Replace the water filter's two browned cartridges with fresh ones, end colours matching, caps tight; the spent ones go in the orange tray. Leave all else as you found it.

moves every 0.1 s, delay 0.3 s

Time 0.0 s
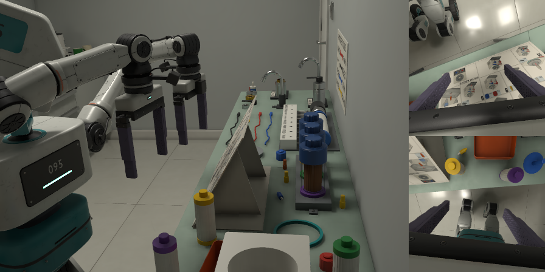C520 R457600489500600500458500409128e403547439 L483611563500600500542500591128e433560618

hold
R500498500 L500498500
R500494500e500494500 L500494500e500494500
R500488500e500487500 L500488500e500487500
R500483500e500482500 L500483500e500482500
R500478500e500480500 L500478500e500480500
R500474500e500479502 L500474500e499477499
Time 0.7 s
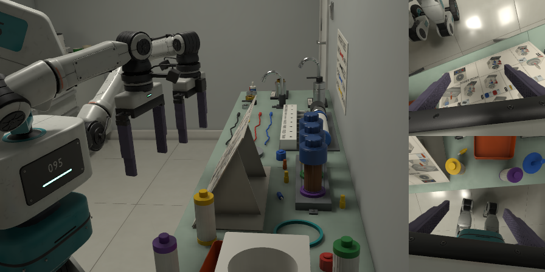C520 R457598489500600500458500409128e403546439 L483609563500600500542500591128e433559618

R500477500e500479501 L500477500e499478499
R500480500e500480500 L500480500e500480500
R500481500e500480500 L500481500e500481500
R500480500e500480500 L500480500e500480500
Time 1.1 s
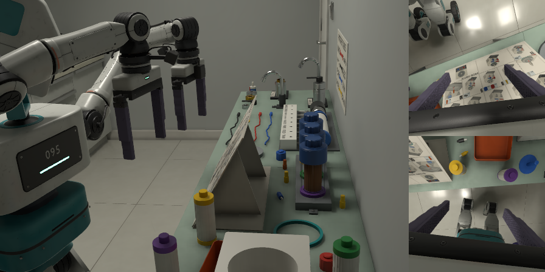C520 R457589489500600500458500409128e403537439 L483600564500600500542500591128e433550618

R500479500e500480500 L500479500e500480500
R500481500e500480500 L500481500e500481500
R500481500e500481500 L500482500e500481500
R500480500e500481500 L500481500e500481500
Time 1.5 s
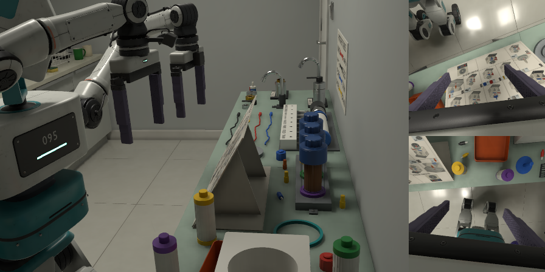C520 R457579489500600500458500409128e403528439 L483589564500600500542500591128e433541618

R500481500e500481500 L500480500e500480500
R500482500e500480499 L500481500e500481500
R500481500e500480499 L500481500e500480500
R500480500e500480500 L500481500e500480500
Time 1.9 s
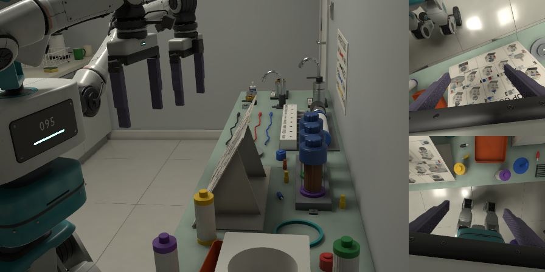C520 R457570489500600500458500409128e403519439 L483581564500600500542500591128e433532618

R500480500e500480500 L500480500e500480500
R500482500e500480499 L500482500e501481501
R500486500e501480498 L500486500e501483502
R500492500e500487498 L500492500e501489502
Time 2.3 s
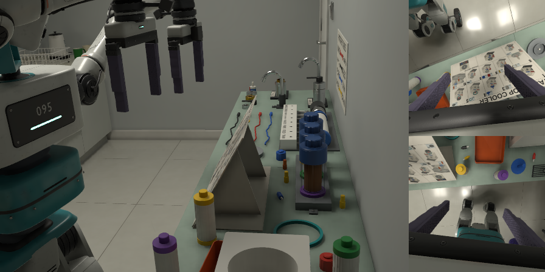C520 R457562489500600500458500409128e403510439 L483572564500600500542500591128e433523618

hold
hold
L500499500
hold
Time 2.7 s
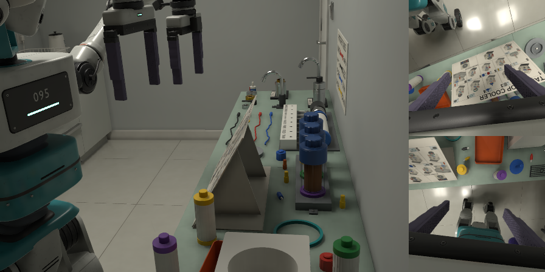C520 R457557489500600500458500409128e403502439 L482567563500600500542500591128e434516618

R500499500
B500500501
B500500505
B500500513
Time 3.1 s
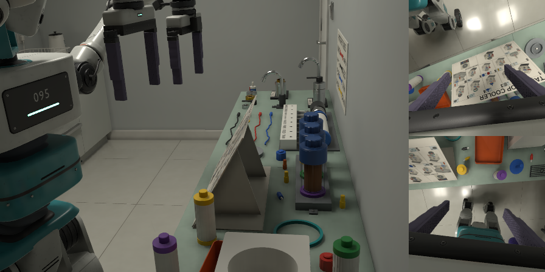C520 R457557489500600500458500409128e403503439 L482567563500600500542500591128e434516618

B500500522
B500500530
R500500501 L500500501 B500500537
B500500544
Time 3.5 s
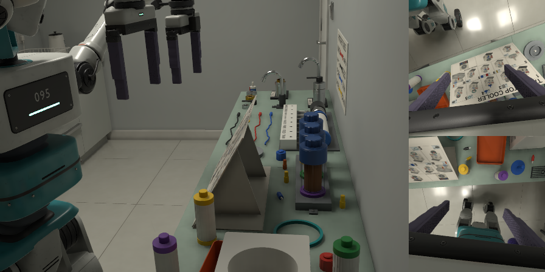C520 R458556492500600500461500408128e405503439 L481567566500600500539500592128e432516619

B500500551
L499500501 B500500557
B500500562
B500500567
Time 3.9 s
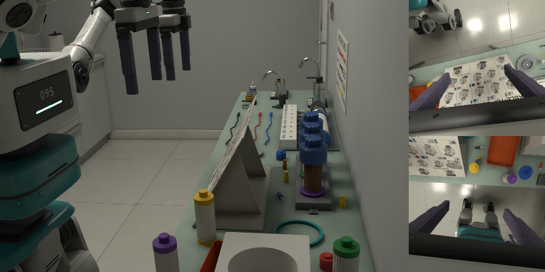C520 R460557503500600500472500404128e413503444 L474567580500600500528500596128e419516626

B500500572
R500500501 B500500575
B500500578
B500500580
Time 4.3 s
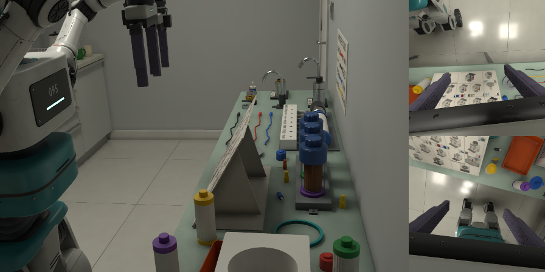C520 R460557522500600500492500400128e425503454 L458567600500600500508500600128e396516634

B500500581
B500500581
B500500580
B500500578
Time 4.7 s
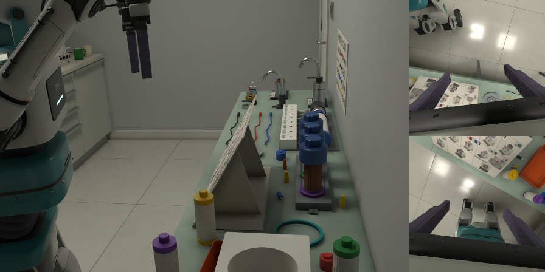C520 R455557544500600500516500401128e437503470 L434567620500600500484500599128e366517638

B500500576
B500500573
B500500570
B500500565
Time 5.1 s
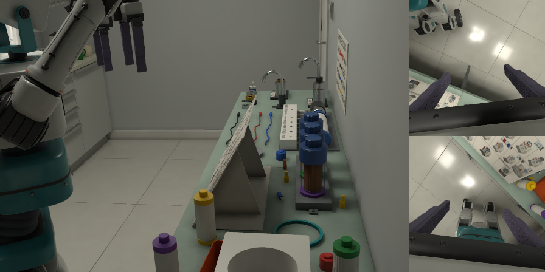C520 R444557564500600500540500408128e445503488 L405567633500600500460500592128e336517634

B500500559
B500500553
B500500547
B500500540
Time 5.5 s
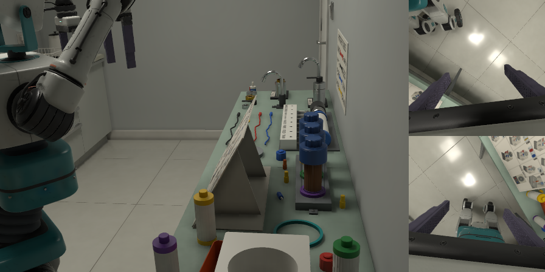C520 R431557580500600500558500419128e449503506 L379567638500600500442500581128e310517624

R501499499 B500500533
L501499500 B500500525
B500500517
L502500500 B500500509
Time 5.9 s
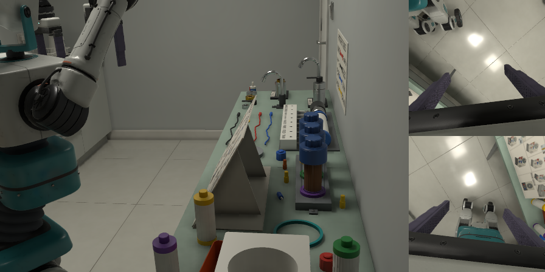C520 R422557587500600500568500427128e449503518 L363567639500600500432500573128e294517614

B502500503
B510500502
B520500505
L501501502 B530500509
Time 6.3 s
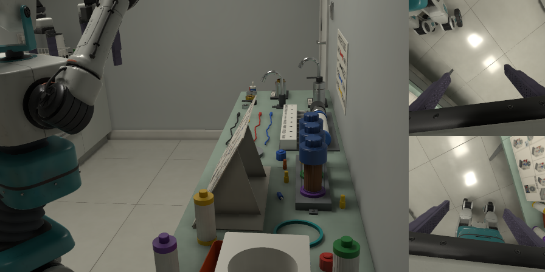C520 R418556590500600500572500431128e448503523 L356567638500600500428500569128e289516610

B540500512
B548501514
R501501501 B555501515
B560501517
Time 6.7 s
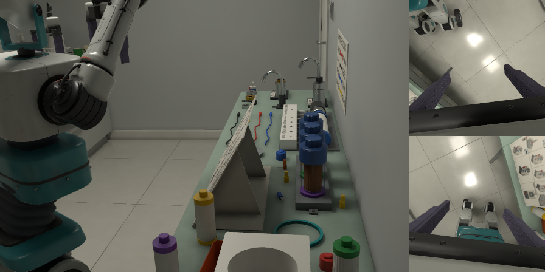C520 R424556598500600500573500432128e454503529 L361567645500600500427500568128e293516614

B563501518
B565501518
B566501518
B564501518
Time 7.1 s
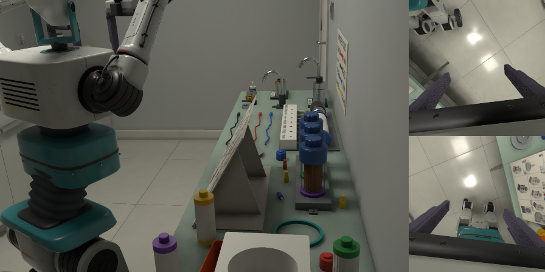C520 R436556619500600500577500436128e469503551 L371567663500600500423500564128e304516628

B561501518
B556501517
B550501514
B543501512
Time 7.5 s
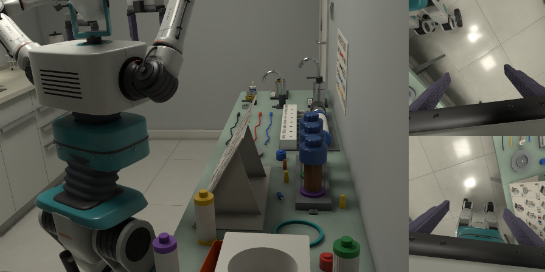C520 R450557645500600500580500440128e486503578 L383567685500600500420500560128e317516646

B534500510
B524500507
B514500504
B505500500
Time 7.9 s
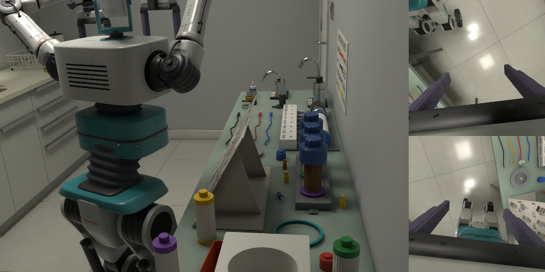C520 R459557664500600500583500444128e498503601 L390567701500600500417500556128e327516661

B500500494
B499500485
B500500476
B501500468
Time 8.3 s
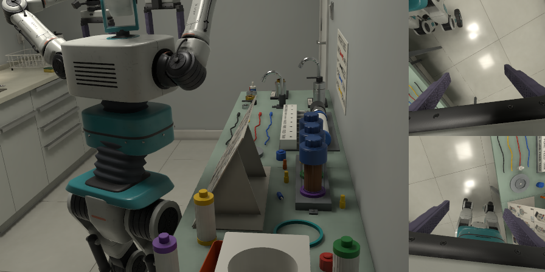C520 R461556669500600500583500444128e502503608 L391567705500600500417500556128e330516665

R502500500 B501500459
L501500500 B501500451
B501500444
B502500439
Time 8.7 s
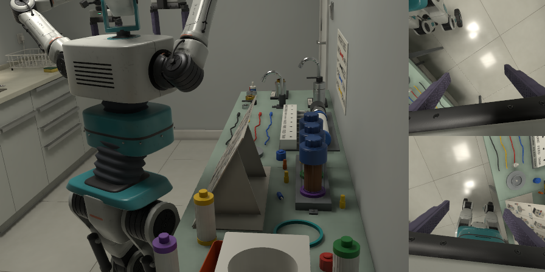C520 R468556665500600500578500438128e503503602 L401567707500600500422500562128e335516671

B502500433
L501500500 B501500428
B501500425
B501500422
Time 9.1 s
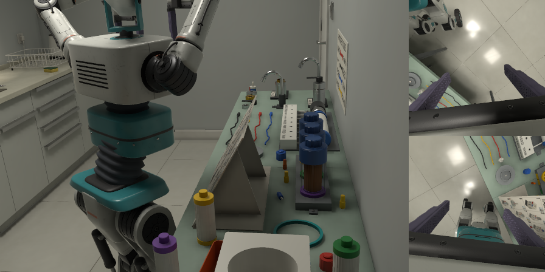C520 R480556658500600500568500426128e506503588 L421567710500600500432500573128e352516685

B501500421
B501500420
R500500499 B501500421
B501500423
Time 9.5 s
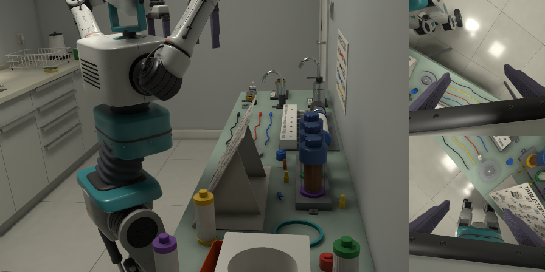C520 R498556641500600500546500411128e506503570 L455567706500600500454500589128e378516699

B501500425
B501500429
B501500434
B501500439
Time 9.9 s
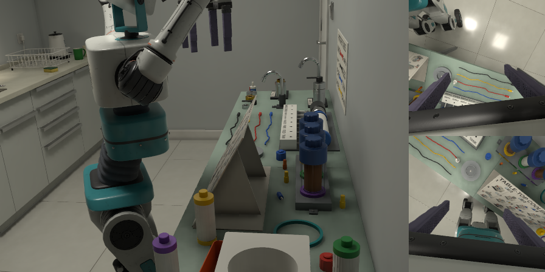C520 R510556621500600500524500403128e500503550 L484567695500600500476500597128e408516707

B501500445
R500500501 B501500453
L499500501 B501500461
B500500469
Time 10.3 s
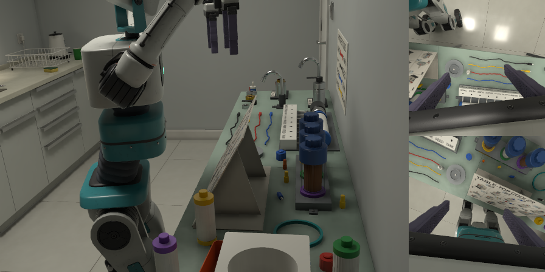C520 R516556604500600500504500400128e492503536 L506567681500600500496500600128e435515708

B500500478
B500500487
R499500501 L499500501 B500500495
hold
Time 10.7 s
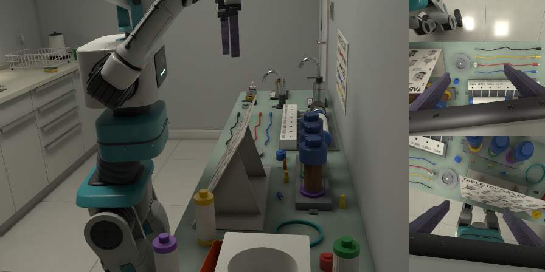C520 R518556593500600500492500400128e486503528 L516567672500600500508500600128e450516706

hold
hold
hold
hold
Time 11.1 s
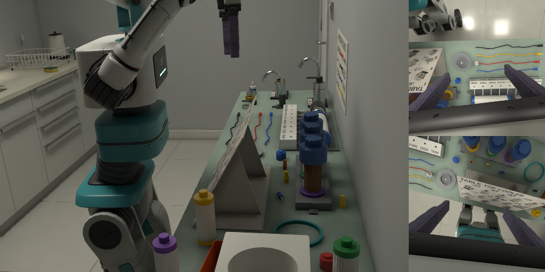C520 R518556592500600500491500400128e484503526 L517567671500600500509500600128e453516706

L500500501
L500500502499500499500
L500499504498501499500
L500499506498502498500e494503503
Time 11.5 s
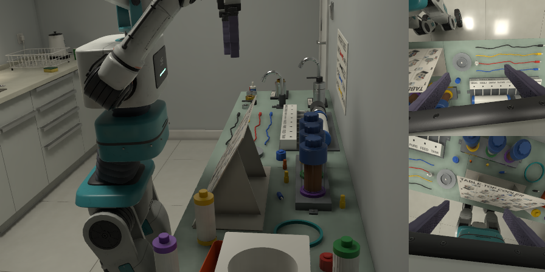C520 R518556592500600500491500400128e484503527 L517567671500600500509500600128e453516706

L500499507497502497500e491504503
L500498509497503497500e490507505
L500499511496504497500e490510507
L501499511495504496500e489512508
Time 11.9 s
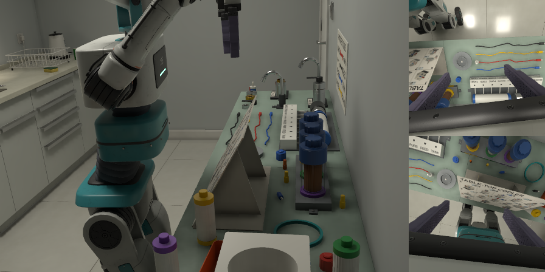C520 R518556592500600500491500400128e484503527 L517567673502600498511502599128e451518707

L501500511495505495500e488514508
L501501511494506494500e488516508
L502502511494507494500e489519509
L503502510494509493500e492521509
